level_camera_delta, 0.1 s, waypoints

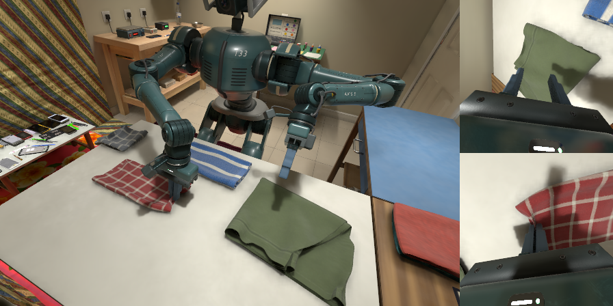R -126 501 418, -11 99 -9, -90 -6 43, 2. L 168 379 405, -25 79 -56, 30 62 73, 51. Base. Camera 1275, 4 62 78, 100 -7 0

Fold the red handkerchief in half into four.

R495490500501500500502 L500500500501500500500 B500500500
